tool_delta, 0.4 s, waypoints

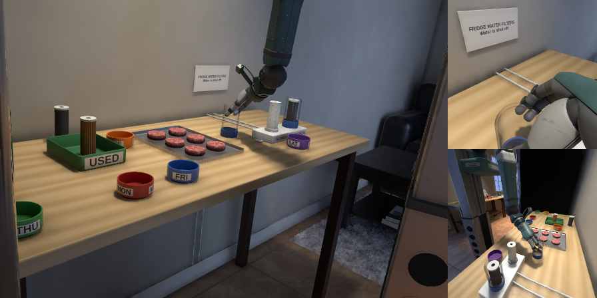R 56 275 1318, -61 77 21, 32 0 95, 50, tips 15 12 124, 21 76 125, 4 78 125. Camera 361, 3 30 95, 99 -11 0

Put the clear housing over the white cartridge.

R515500482500500500485t501526496i499485497m501490498
